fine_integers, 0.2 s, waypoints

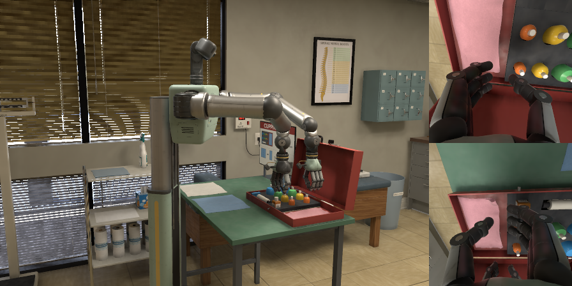R 483 30 138, 1 -3 -100, -59 80 -3, 23, tips 0 -22 145, 23 20 146, 0 19 147, -23 20 146. L 629 131 133, 3 -3 -100, -58 81 -4, 28, tips 0 24 145, 23 -22 146, 0 -22 147, -23 -22 147. Base. Camera 516 -1684 631, -21 97 -15, 98 21 0
48332,3009,13784,-9794,29823,-490,2342,0,-2163,14475,2303,2002,14643,0,1950,14665,-2303,2007,14649,62945,13074,13292,-9501,29746,-525,2808,0,2377,14505,2303,-2222,14635,0,-2201,14674,-2303,-2234,14691,0,0,0

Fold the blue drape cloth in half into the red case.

47842,3159,14061,-9790,29774,-554,2398,0,-2178,14540,2303,2014,14638,0,1985,14675,-2303,2041,14659,62461,13220,13636,-9479,29703,-593,2812,0,2390,14500,2303,-2183,14716,0,-2272,14664,-2303,-2245,14686,-4028,959,279
